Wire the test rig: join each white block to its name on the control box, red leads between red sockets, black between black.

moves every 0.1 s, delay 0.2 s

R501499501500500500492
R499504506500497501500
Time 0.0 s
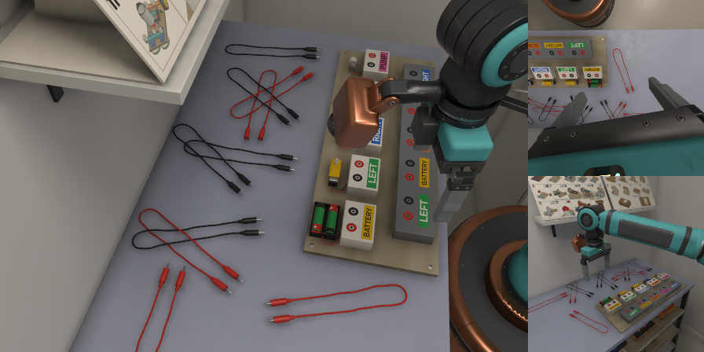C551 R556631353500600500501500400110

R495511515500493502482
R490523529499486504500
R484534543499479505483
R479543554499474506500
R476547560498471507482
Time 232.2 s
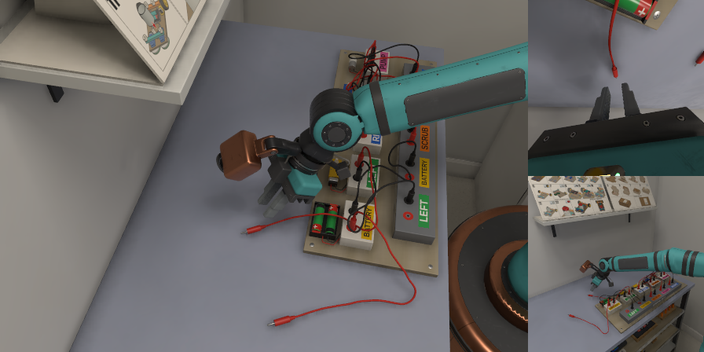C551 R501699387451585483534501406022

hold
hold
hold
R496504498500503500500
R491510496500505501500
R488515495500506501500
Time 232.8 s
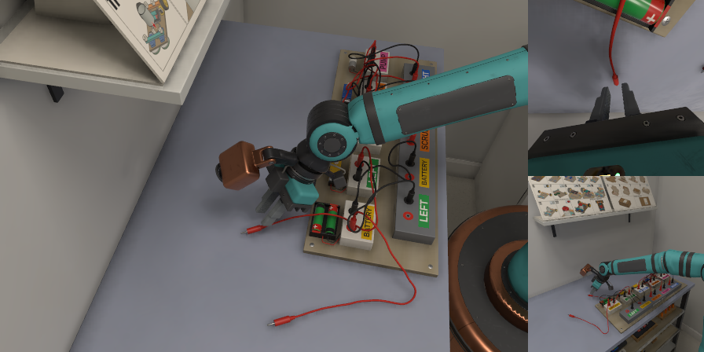C551 R500702387450585482534500406022

R490517496500505500500
R493516498500504500500
R497514499
R499509499
hold
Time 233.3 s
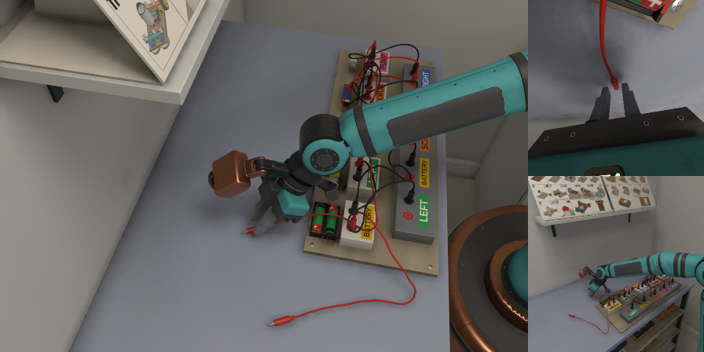C551 R496708385449585485528500404022

hold
hold
R501499500500500500478
hold
hold
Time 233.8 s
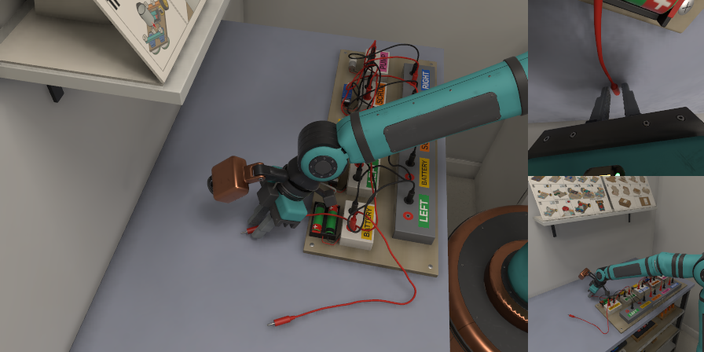C551 R496710385449585486527500404016

hold
R501497500
R501486500500498499500
R503471499500496498500
R506451497501492495500
R512437495503488492500
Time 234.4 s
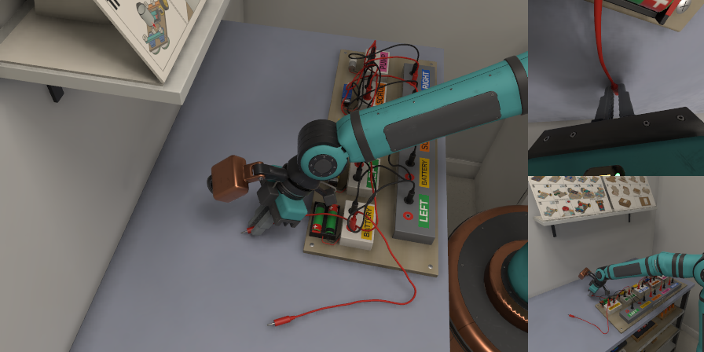C551 R496709385450585486528500404010

R520430490506481488500
R529433485508474485500
R539444480511468482500
R546456477514464481500
R551470474517461481500
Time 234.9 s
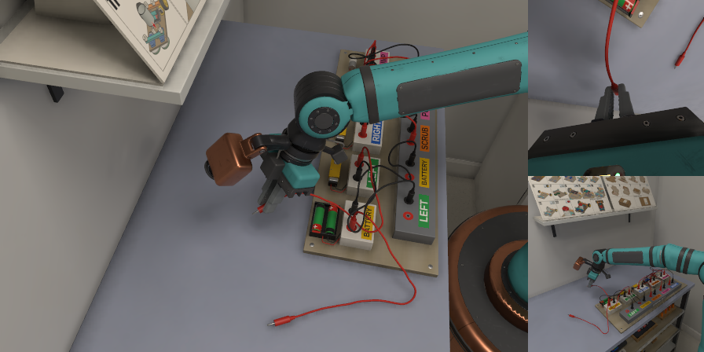C551 R503684381466592482550501413010

R554481473519459482500
R555488475521458485500
R555492479522458487500
R554492485524458490500
R553493491525459493500
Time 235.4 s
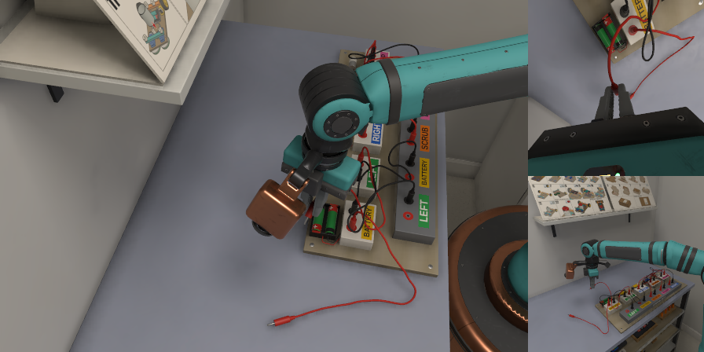C551 R523674371497600497589502454010

R551493499526459497500
R550493506526459500500
R548492514526458503500
R547492520526458506500
R545492527525459509500
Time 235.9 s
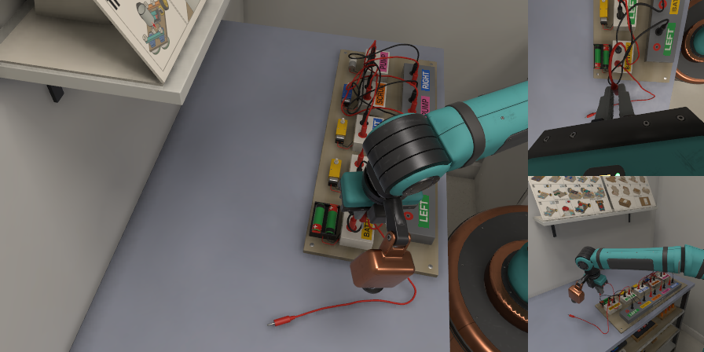C551 R546671369492593535598501518010

R544493532523459512500
R542498534520460514500
R540504533518462516500
R535520529515466516500
R529538523511472514500
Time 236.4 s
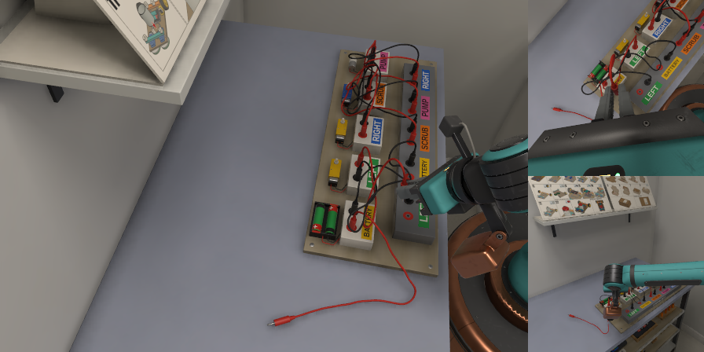C551 R564669381453574547572501570010

R520550515507480510500
R511552507
R505542502501495502500
R502531500
R501519500
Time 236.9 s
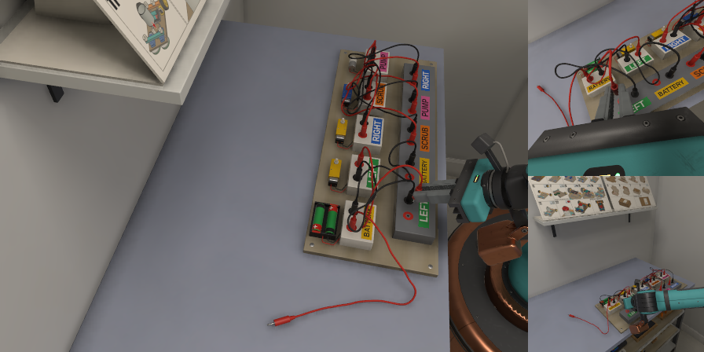C551 R572687388431561539550500587010

R501510500
R501504500
hold
hold
hold
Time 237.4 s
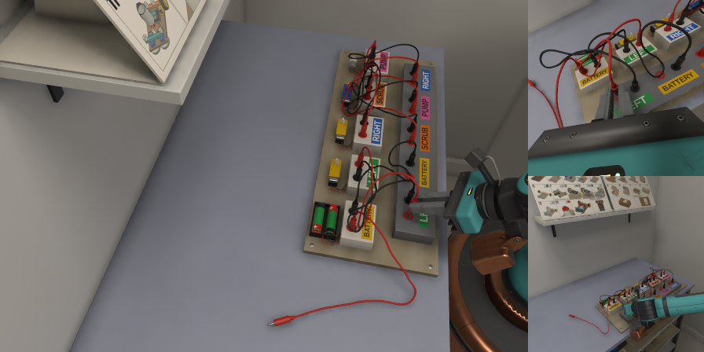C551 R572692388431561539549501587010

R500500500
R500502500501500500500
R500504500
R501505500
R501506500
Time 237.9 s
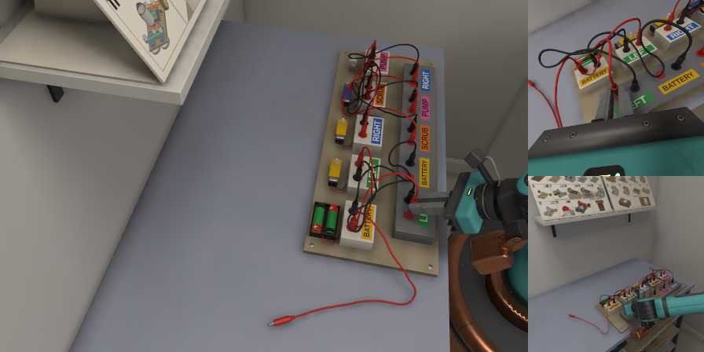C551 R572693388431561539549500587010

R501506500
R501507500
R501507500
R501507500
R500507500500500499500
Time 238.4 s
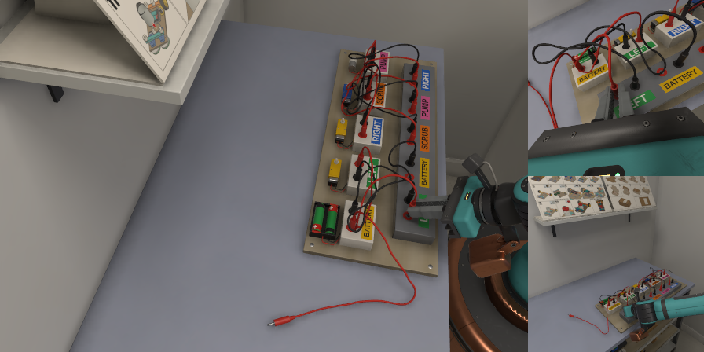C551 R572696388431561539549500587010

R500508501
R500508501
R500510501499500499500
R500511501499500498500
hold
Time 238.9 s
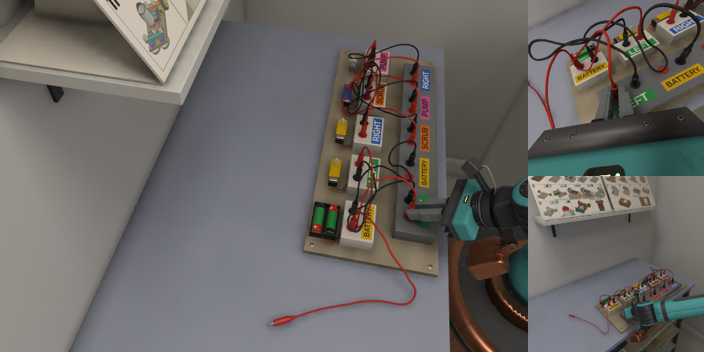C551 R572697388431561539549500587010

hold
R500507501
hold
hold
R500504501500500499500
R501501500500500499512
R501500500
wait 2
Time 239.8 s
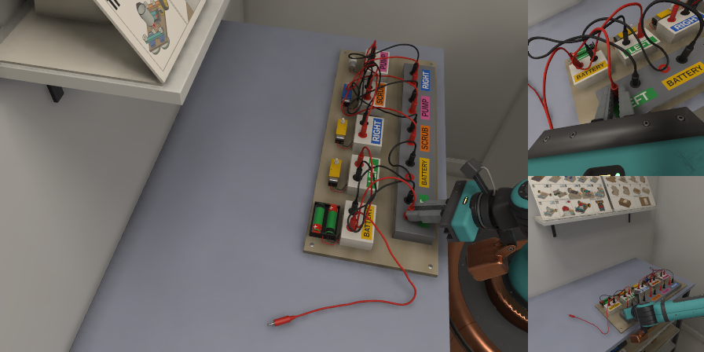C551 R572699388431561539549500587022

R502497499
R509491495
R516482491500501500500
R519465488499503499500
R515449488497506496500
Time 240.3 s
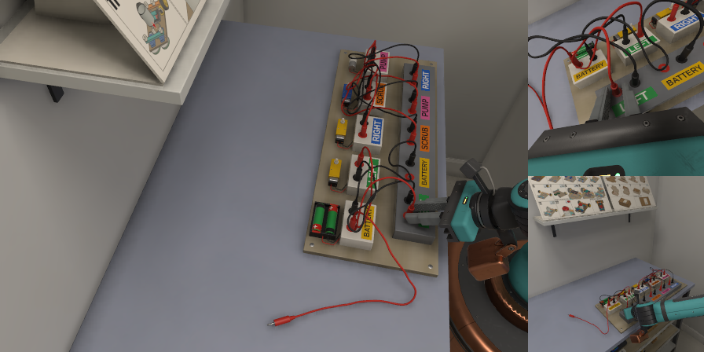C551 R572698387431562539549500587022

R503438487494513491500
R492436486490520487500
R479447482486529483500
R471462478482536481500
R465477474478540481500
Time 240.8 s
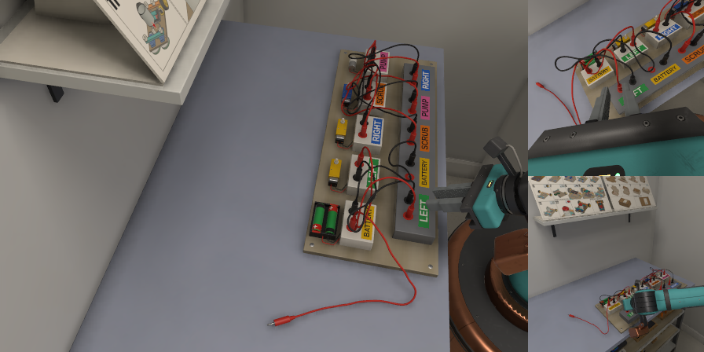C551 R576676382444571543562501579022

R463485472476542483500
R463490472474542486500
R463493473473542490500
R463496473472541494500
R463497473471541497500
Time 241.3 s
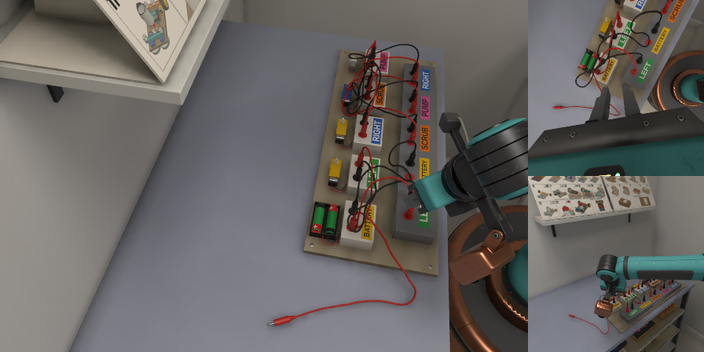C551 R561668371488593534595500533022

R462498472471541501500
R462499472471542504500
R461501472471542508500
R460502472472541511500
R460504472474541515500
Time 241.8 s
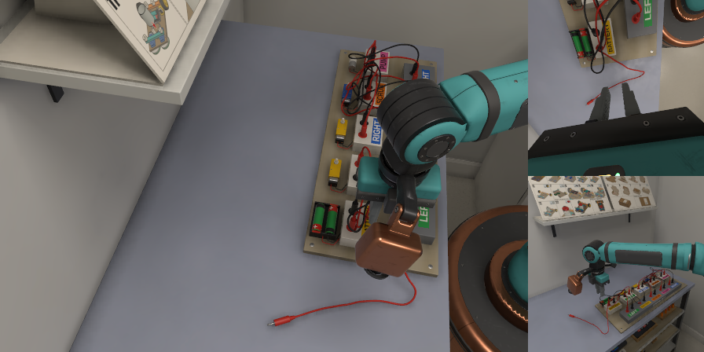C551 R545667359499600497596500473022

R459507472476541518500
R459511473478542521500
R458518474481541523500
R460529476484538524500
R463542477488534523500
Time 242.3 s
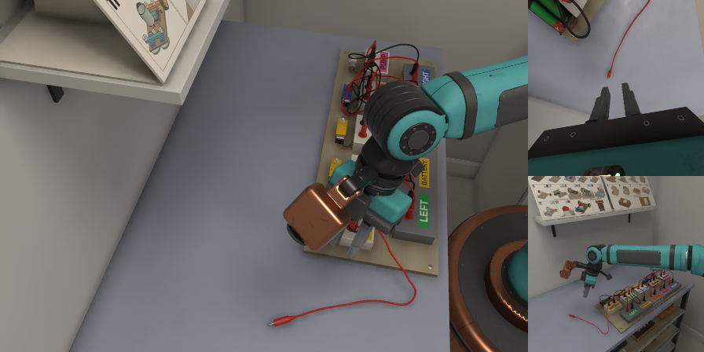C551 R528670348467590472564500423022

R472557482492524518500
R481566487496514511500
R489562492498506506500
R494551496
R497532498
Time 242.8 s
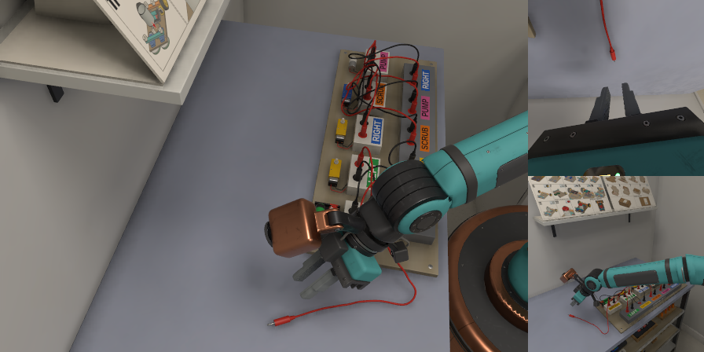C551 R514691341437575480530500405022

R499517499
hold
hold
hold
hold
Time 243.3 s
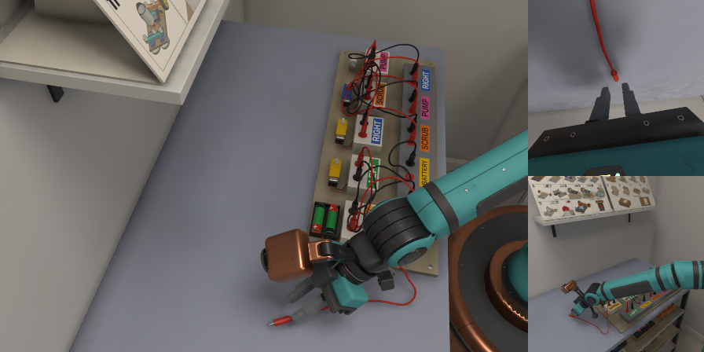C551 R513702340435574480529500404022

hold
R500498501
R500498502
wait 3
R496505499500500501500
R492510497
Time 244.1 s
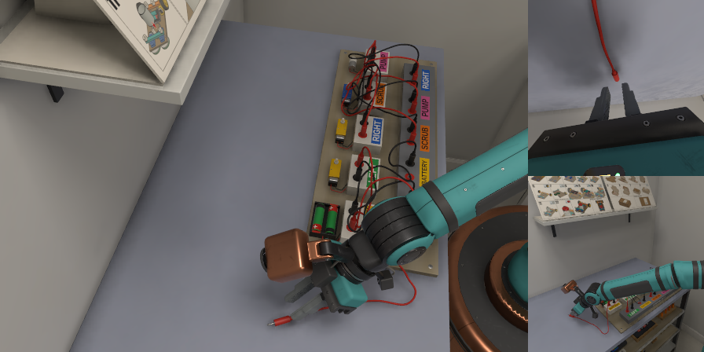C551 R513702340435574480529500404022

R489516496
R490516497500500501500
R494516498
R497513499
R500508500
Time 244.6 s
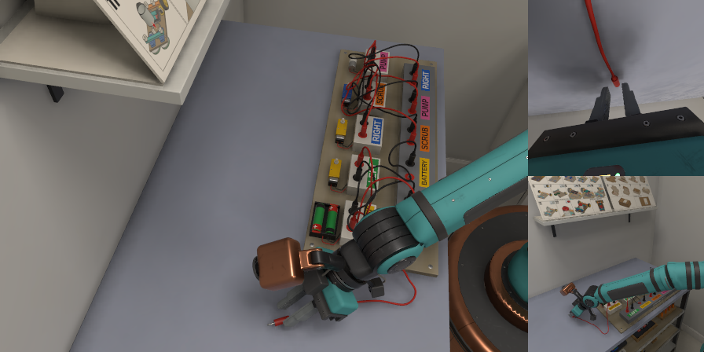C551 R509707339435573480529500404022

hold
R501501501
hold
hold
hold
R501498500500500500478
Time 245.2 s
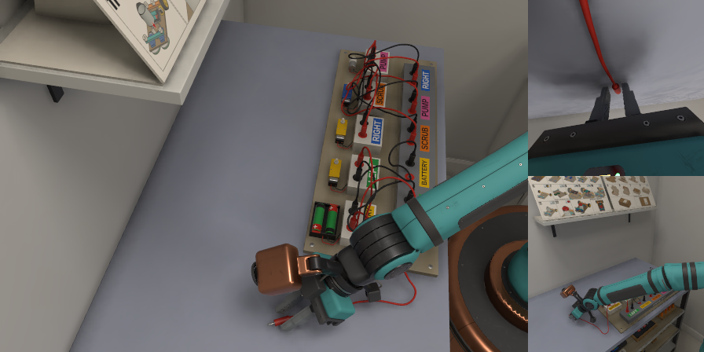C551 R509710339434573480529500404022

hold
hold
hold
R501497501
R501485501500498499500
R503470502501495497500
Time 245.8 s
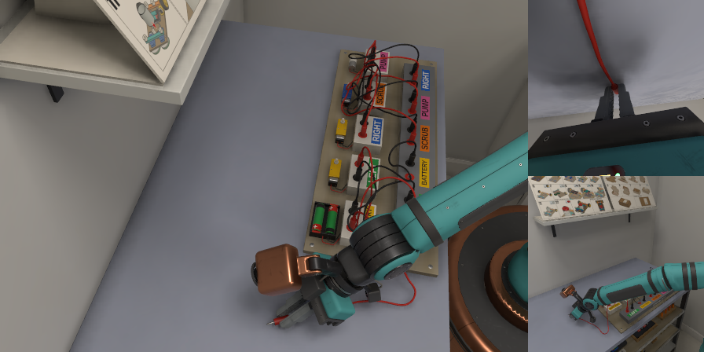C551 R509710338435573480529500404011

R508449504503490493500
R515435506504485490500
R526429511507477486500
R537434515509471483500
R549446521512465482500
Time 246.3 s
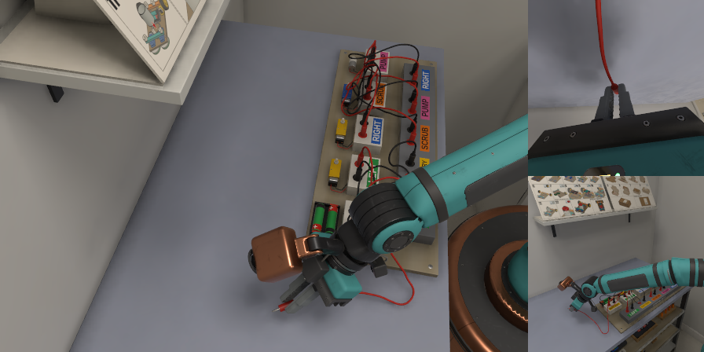C551 R512692340446580475543501410011

R556459525515462481500
R560472529518459483500
R560480533520458484500
R558486537523458486500
R555488541525458489500
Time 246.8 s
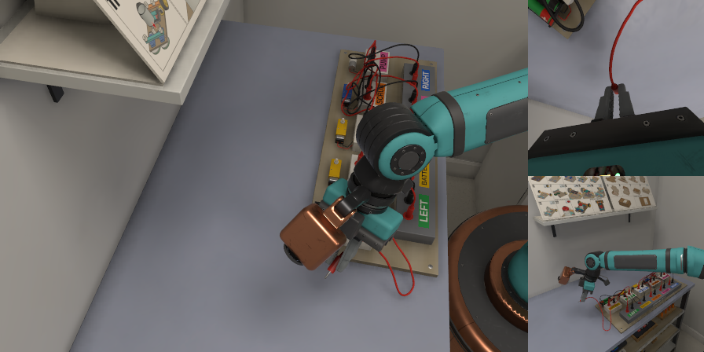C551 R534675350481595475584502445011

R551490545527458492500
R547491549527457495500
R543492551528457498500
R540492553528457502500
R538493555528458506500
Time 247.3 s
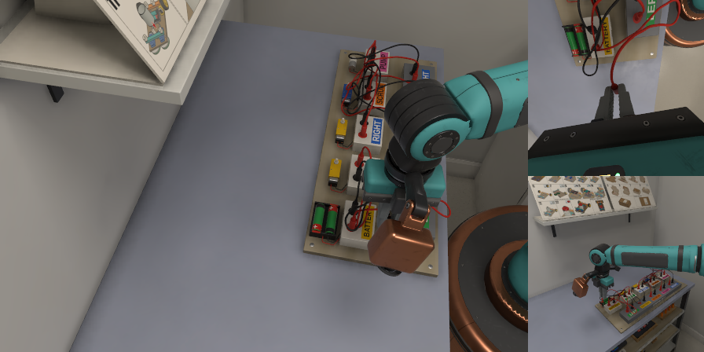C551 R555671367499600505600501504011

R536493556527458510500
R534494556526457513500
R532496556524457516500
R531500555521458518500
R530505553518459520500
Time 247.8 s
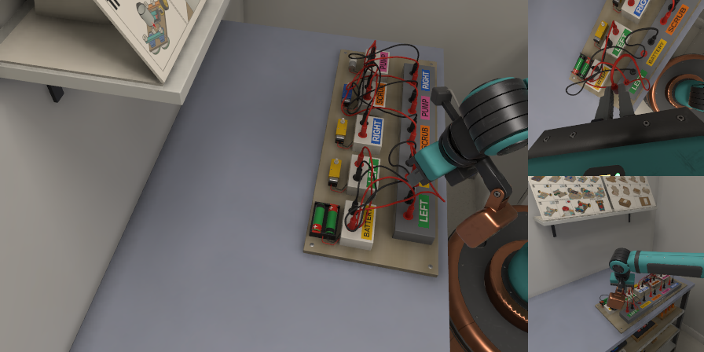C551 R569668389473590534579501561011

R528519547515462520500
R525534540512467519500
R518546528508476515500
R511552517505486510500
R505546508502493505500
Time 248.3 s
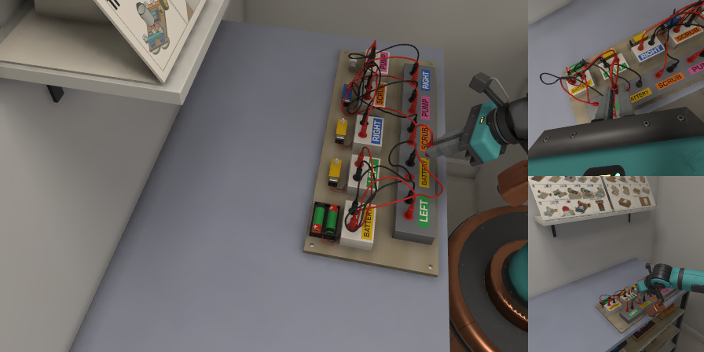C551 R580677408436572527539500592011

R502536503
R501522501500499500500
R500512500
R500506500
hold
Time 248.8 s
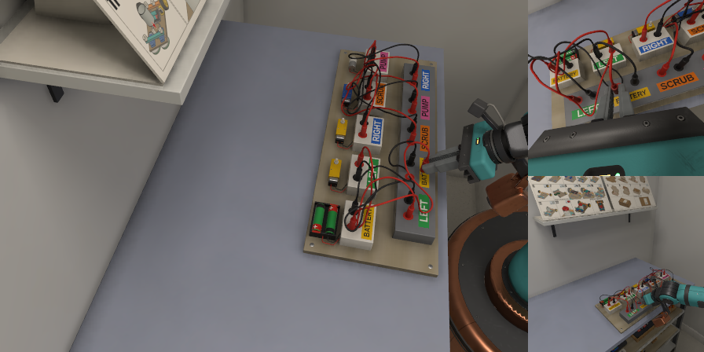C551 R582691410431568524533500594011

hold
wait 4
R500500499
hold
hold
hold
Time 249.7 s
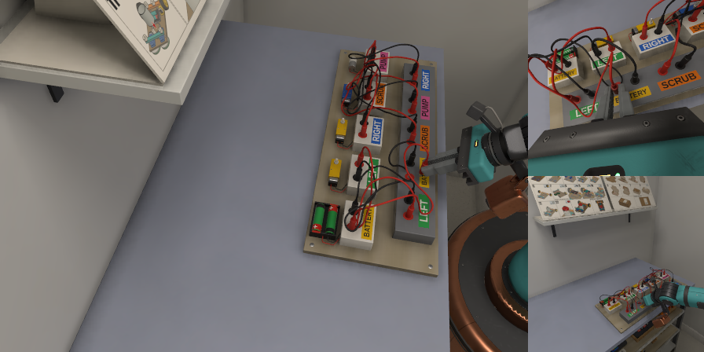C551 R581692410431568524533500594011

R500499500
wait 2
R498504500
R497507501
R493508501
R489505502
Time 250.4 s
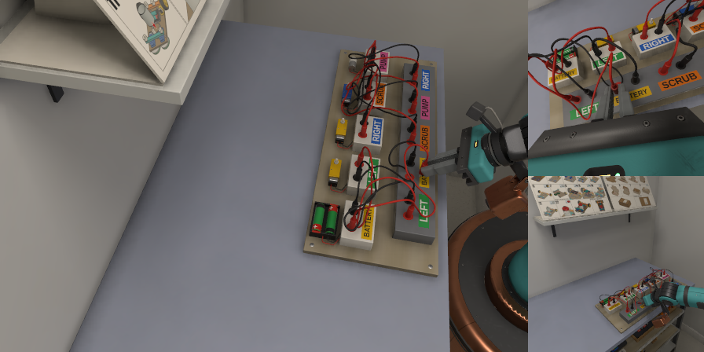C551 R581693410431568524533500594011

R484501503
R481500504
R480499504
R480500504
R481499504
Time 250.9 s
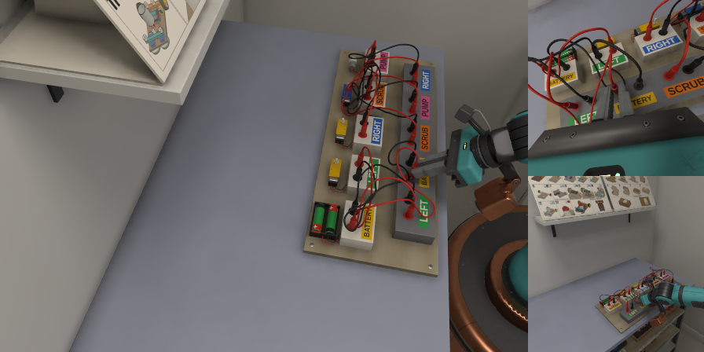C551 R576694411431569524533500594011

R483499504
R489499503
R497498502
R509497500
R519496500
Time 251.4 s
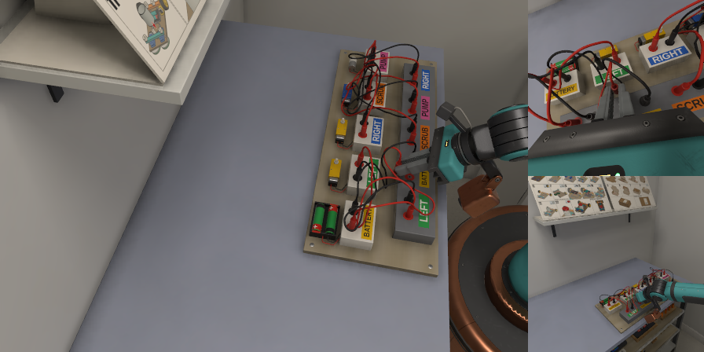C551 R569695413431569524533500594011

R523496499
R522496499
R515497499
R509498499
hold
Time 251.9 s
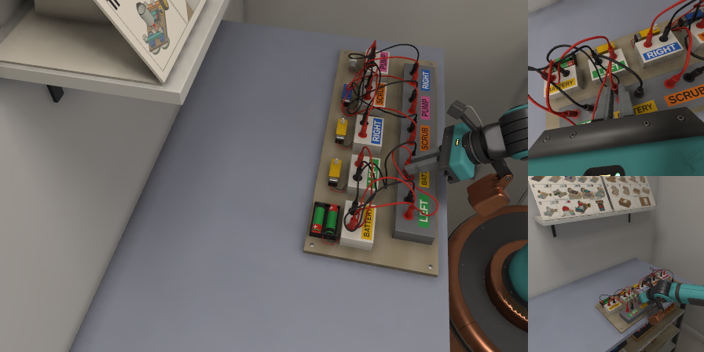C551 R575693412431568524533500594011

hold
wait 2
R501501501501500501500
R501502501
R502504500
R501505500
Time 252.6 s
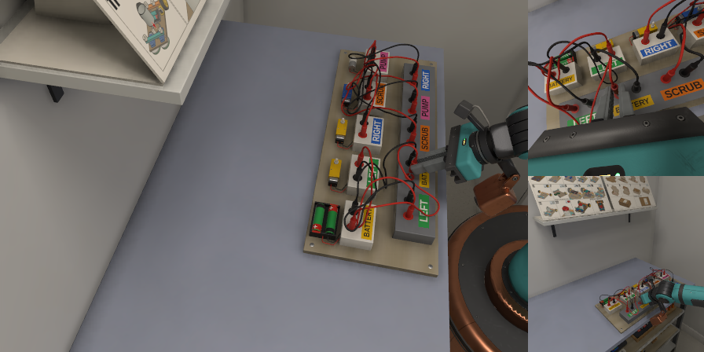C551 R577693412431568524533500594011

R501507500
R500507500
R500507500
R500507501
R499509501499500499500
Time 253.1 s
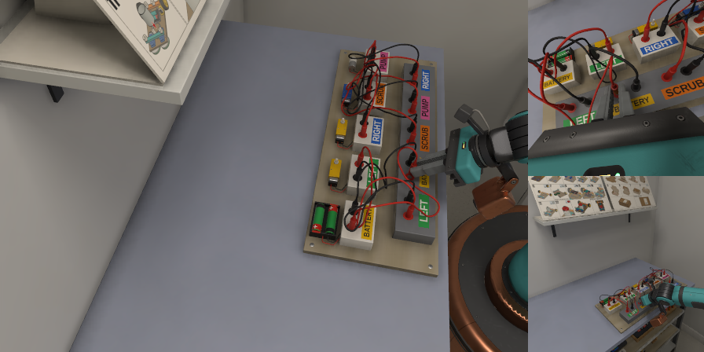C551 R577696412430567524533500594011

R499509501
R499510501
R499512501500500498500
R499512501
hold
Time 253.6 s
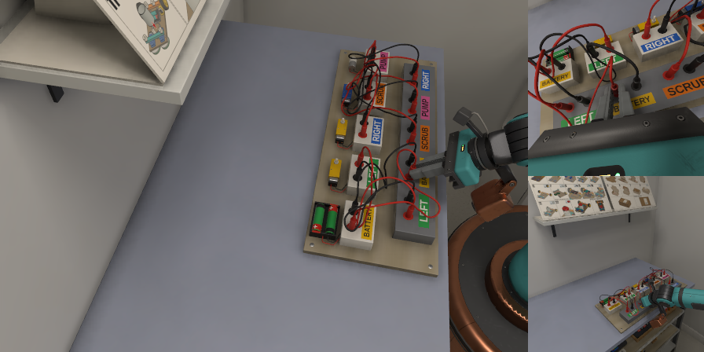C551 R577697412430567524533500595011

hold
R500505501500501498500
R500502501500501499511
R500501501
R500499500
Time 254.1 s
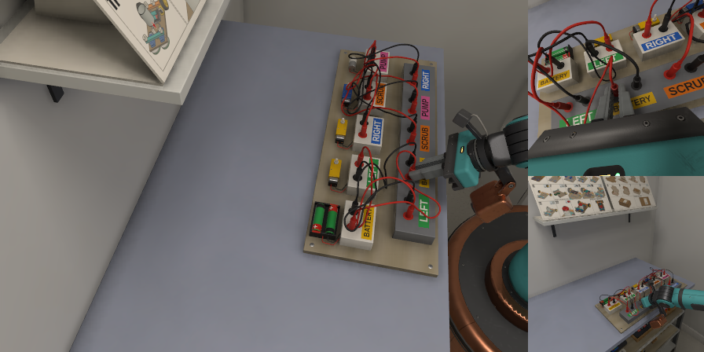C551 R577698412430567524533500595011

hold
R502497499
R508491497
R516483495500500499503
R525472492500500498500
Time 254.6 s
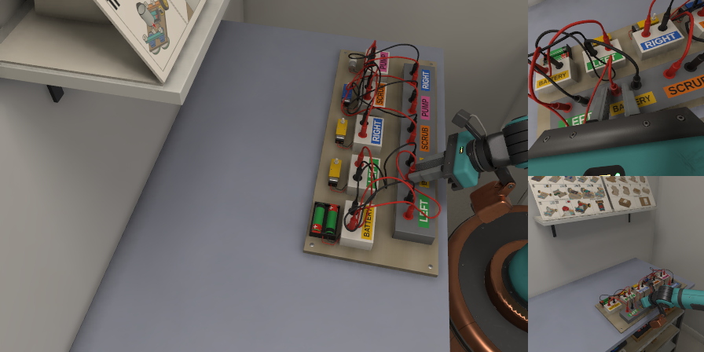C551 R577698412431568525533500594022

R529464491499500496508
R530457489497500492500
R530452490496500489507
R529448489495500487500
R529447489495500486507
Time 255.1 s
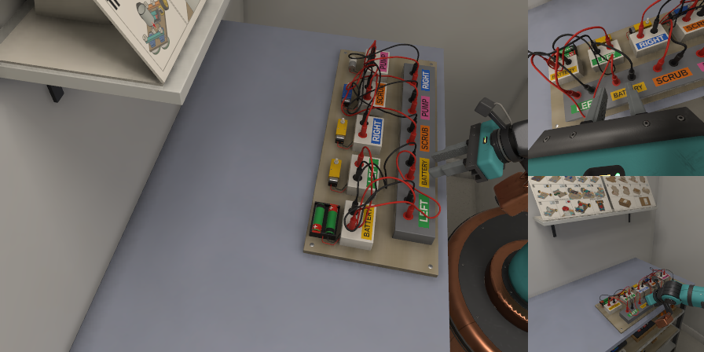C551 R587686409434572524533500594040

R529446489495500486500
R528448490496500486503
R524455492496500488500
R519464493497500491500
R512478496498500494500
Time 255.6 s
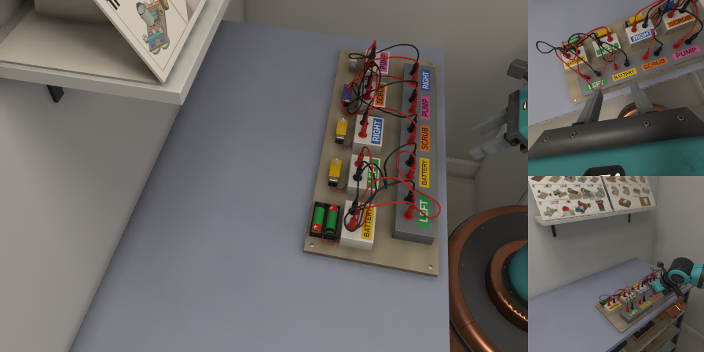C551 R598666405448583519533500594050

hold
hold
hold
hold
hold
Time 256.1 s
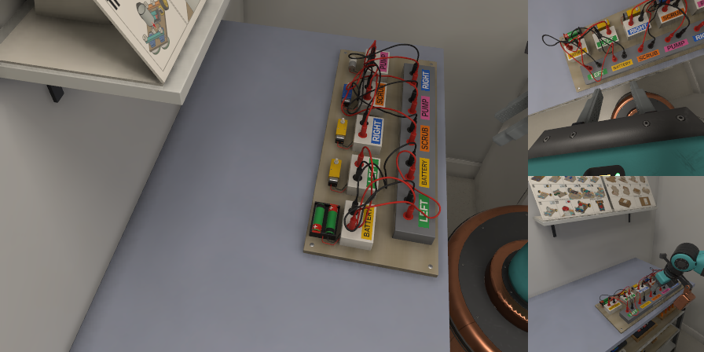C551 R604657403455588516533500594050

hold
hold
hold
hold
hold
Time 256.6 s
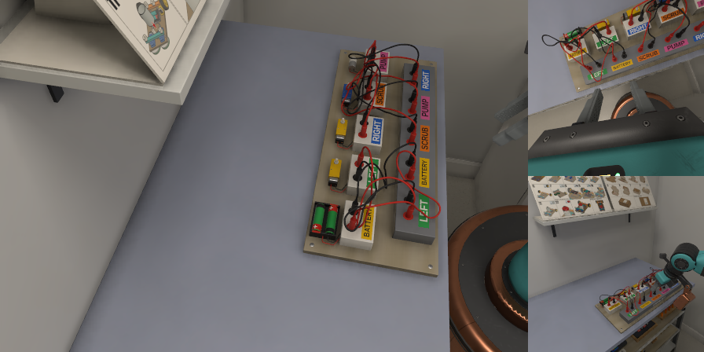C551 R603657403455588516533500594050

hold
hold
hold
hold
hold
